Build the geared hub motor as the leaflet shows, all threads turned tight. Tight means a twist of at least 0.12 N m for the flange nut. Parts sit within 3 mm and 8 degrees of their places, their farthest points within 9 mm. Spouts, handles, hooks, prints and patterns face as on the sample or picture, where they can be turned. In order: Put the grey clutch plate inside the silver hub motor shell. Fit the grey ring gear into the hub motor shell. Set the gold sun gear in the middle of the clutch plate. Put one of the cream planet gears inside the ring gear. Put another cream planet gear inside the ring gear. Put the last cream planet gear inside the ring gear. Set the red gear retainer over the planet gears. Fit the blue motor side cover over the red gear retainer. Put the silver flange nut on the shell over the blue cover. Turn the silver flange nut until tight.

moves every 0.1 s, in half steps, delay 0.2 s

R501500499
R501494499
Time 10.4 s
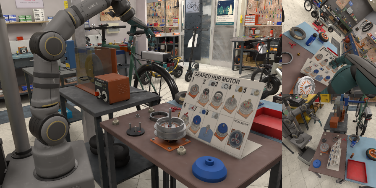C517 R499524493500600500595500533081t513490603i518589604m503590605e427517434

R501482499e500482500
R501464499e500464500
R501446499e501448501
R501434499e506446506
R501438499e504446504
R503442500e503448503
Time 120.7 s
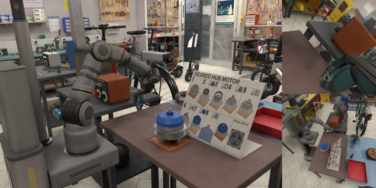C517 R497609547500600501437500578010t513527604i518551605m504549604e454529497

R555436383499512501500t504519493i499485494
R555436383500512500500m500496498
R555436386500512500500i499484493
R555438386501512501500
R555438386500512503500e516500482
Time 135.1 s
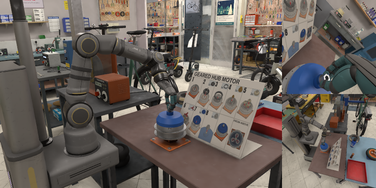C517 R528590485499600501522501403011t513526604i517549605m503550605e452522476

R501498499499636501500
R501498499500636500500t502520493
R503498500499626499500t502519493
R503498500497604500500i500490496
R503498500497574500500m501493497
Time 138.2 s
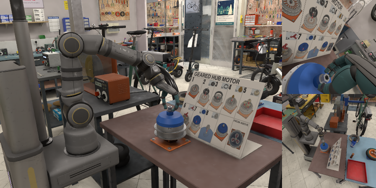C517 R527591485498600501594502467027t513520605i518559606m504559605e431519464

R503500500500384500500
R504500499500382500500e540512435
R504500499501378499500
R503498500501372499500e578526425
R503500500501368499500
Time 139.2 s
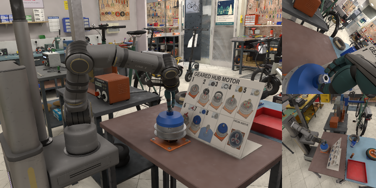C517 R528590485500600501507499600027t513520605i518559606m504559605e458533434

R501502501500366500500e612564538
R501500501500366500500
R499498501500382500500
R499498501499404501500
R499498501499436501500
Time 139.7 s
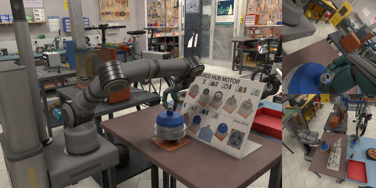C517 R528590485500600501421499562027t513520605i518559606m504559605e481547440

hold
hold
R500498500
hold
Rt500503500i499497500m500499500
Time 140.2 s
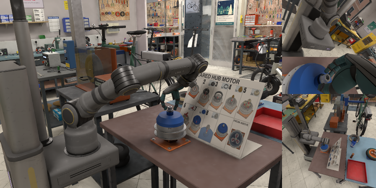C517 R528590485499600500405499530027t513520605i518559606m504559605e485550445

Rt500507500i499493500m500495500
R500502500
Rt500506500i500493500m500495500
Rt500505500i500498500m500494500
Rt500500499i500498499
Rt501507498i500492498m500498499
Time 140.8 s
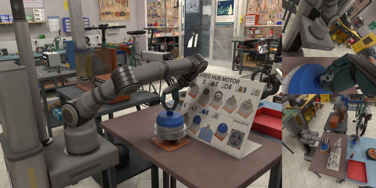C517 R528590485499600500405499530015t513526605i517553606m504554605e485549445

R503502500500516500500t501509497i500492497
R503502500500538500500t501510497i500491497m500498498e480484483
R503500500499572499500t501511497
R500500500499600499500t501511497i499490497m500496499
R500500500499622499500t502512497i499490497m500496499
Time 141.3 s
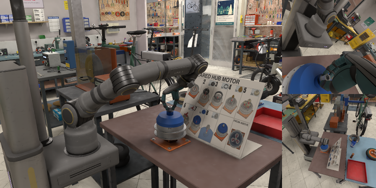C517 R528591485499600500411499546012t512528604i518551606m503552605e482547442

R500500500500632500500e397438456
R501500501500636500500t503514495i499488496m500496498
R501500501500636500500
R501500501500636500500t503516494i499487495m501495497e370416537
R501498501500636500500t503517494m501495498
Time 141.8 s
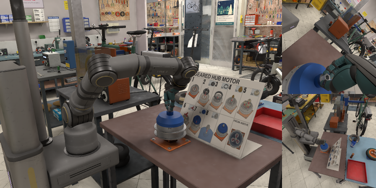C517 R528590485500600500483500599011t512528604i518551606m503551605e462535435

R500500500500636500500t503518493i498486495e378428590
R500502500500636500500t503519493e392452579
R501502499500632500500t504521492i498485494
R501502499500626500500
R501502499500620500500t504523491i499484494m500494498
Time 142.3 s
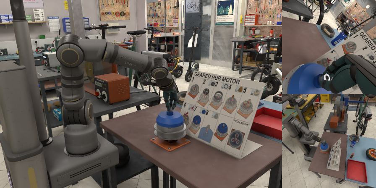C517 R528590485500600500573500568011t512528604i517550606m504551605e437521449

R501502499500614500500
R501502499499614501500t504523490i499483493m500494497
R501502499499620501500t504522491i500484494
R503500497499628501500t503521492i500485494m501495498
R503500497499634499500t503520492
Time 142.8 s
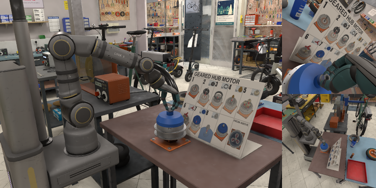C517 R527590485499600501598501481010t513528604i517551606m503551604e431519462

R503500497499636499500
R503500497497636500500t504519493i500486495m500499500
R503500497497636500500t503518493i500487495
R501498499497636500500
R501498499499636501500
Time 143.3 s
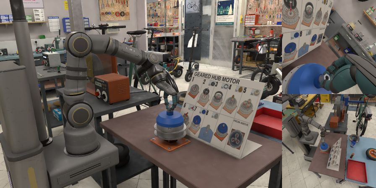C517 R528591485500600501548501412009t512527605i518550605m504549604e446520473

R501498499499636501500t505518494i499489496
R501498499499636501500
R501498499499636501500
R501498499499632501500
R501498499499612501500
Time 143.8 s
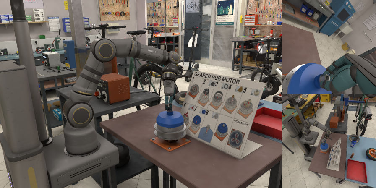C517 R528591485500600500453500412010t512527605i517550605m503549604e466529482

R501498499499588501500
R501498499500552500500
R501498499500526500500
hold
hold
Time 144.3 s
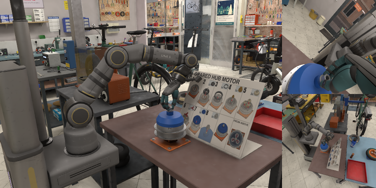C517 R528591485499600500412500453010t512527605i517550605m503549604e474535483

hold
R501496499t503509498i500494499m500499500
Rt501500500i500499500m500499500
Rt500499500i500501500m500501500
R501498499501496499500t500499500i500502500m500502500
R501498499501478499500t500498499i500502499m500503500
R501496499500452500500t500497500i500503500m500504501
R501496499500418500500t501492499i500508499m500510501
R500496500500390500500t501493500i500509500m500513502
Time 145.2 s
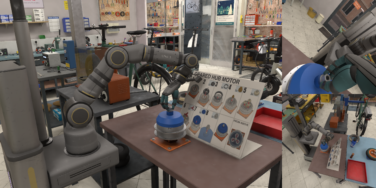C517 R528591485500600501414500449014t511525604i517552605m503550603e473534483

R500496500500372500500t501496500i500505500m500513502
R500494500500366500500t501500500i500501500m500504501
R500494500500364500500m500498500
R501496501501364499500i500499500
R500498500501364499500
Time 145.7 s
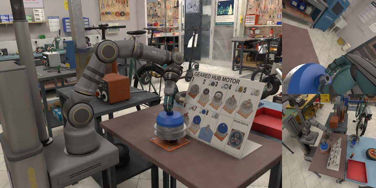C517 R528591485499600500478500402030t512519604i517560605m503562605e459525480

R500500500501366499500
R500500500500366500500
R500500500500366500500
R501500501500366500500
R501500501501368499500
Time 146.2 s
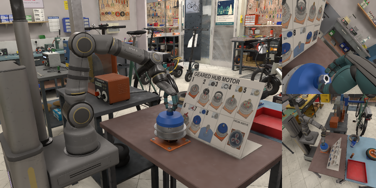C517 R528591485499600500570501428027t513520604i517559605m503560605e438519469

R501500501501372499500
R503498500501380499500e486506443
R503498500501384499500
R504498499501386499500
R504500499501388499500
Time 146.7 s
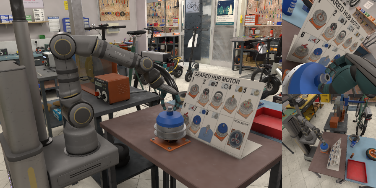C517 R527591485499600500599501513027t513520604i517559605m503560605e431520458

R503502497501392499500
R503502500501396499500
R501498501501394499500
R501498501501390499500e586532445
R501500499500384500500
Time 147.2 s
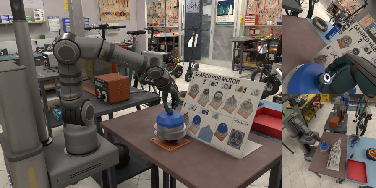C517 R528590485500600501555500584027t513520604i517559605m503560605e442522450

R501504499497378500500
R501506499497372500500
R503504500500368500500e623580479
R501504499500366500500
R501502501500366500500
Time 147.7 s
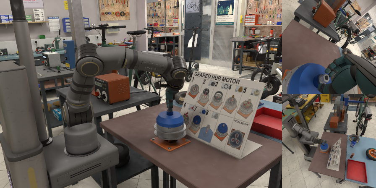C517 R528590485500600500478500598027t513520604i517559605m503559605e465535437

R499500501499372501500
R500498503499392501500
R499498501499420501500e542524543
R500498500500454500500
R500498500500478500500
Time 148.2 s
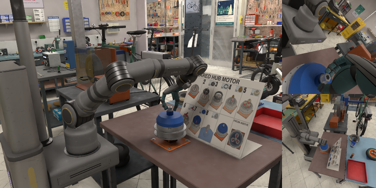C517 R528591485500600501410499543027t513520604i517559605m503559605e483547444

hold
hold
hold
R499500501t500503500i500496500m500497500
R499502501t500508500i500491500m500491500
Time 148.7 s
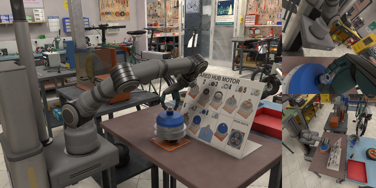C517 R528591485499600500404499529027t513520604i517559605m503559605e484548446

Rt500502500i500498500m500499500
Rt501511497i500493498m500497499
Rt500502500i500499500m500497500
R501500499500504500500i500501500
R500500500500522500500t499496501m500496501
R500500500500546500500t500503499i500497499m500499499
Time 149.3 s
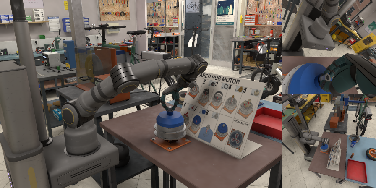C517 R528591485499600500405499530014t513526604i517553605m503552605e484547446

R500500500499582499500t500505499i500495499
R500500500500608500500m500499499e432454455
R500500500500626500500t501505499
R500500500500634500500t501506498i500496499m500498499
R500500500500636500500t501508498i500495499m500497499e383424496
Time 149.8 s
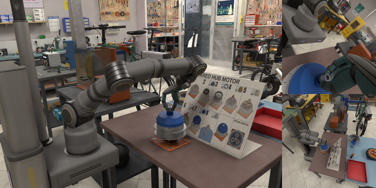C517 R528591485500600500429500570013t512526604i518552605m503552605e474541439

R500500500500636500500t502509497i500494498
R501498501500632500500t502510497i499493498
R501498501500628500500t502511497m501496499
R500500500499618501500t502512497i499492498e398442593
R501504499499610501500t502514496e415466562
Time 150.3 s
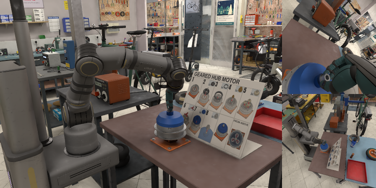C517 R528591485500600500518500598012t513527604i518551605m503551605e449525444

R501504499500604503500t502515495i500490497m500497499e431484527
R501502499500604500500t502517494i500489496m500496499
R501502499500608500500t502518494i500488496
R501502499499610499500t503518493i499487495
R500502500499612499500t503519493m500496499
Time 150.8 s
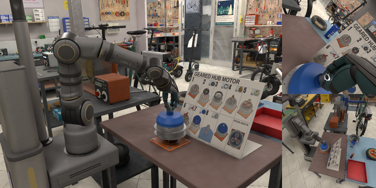C517 R528591485499600500583501555009t512528604i518551605m504549604e434520454

R501502501497614500500t503520492i498486494m500496498
R503500500497622500500t503521491i499485494
R504500499497628500500
R503500497499634499500t504523490i500483493m500495498
R504500499499636499500
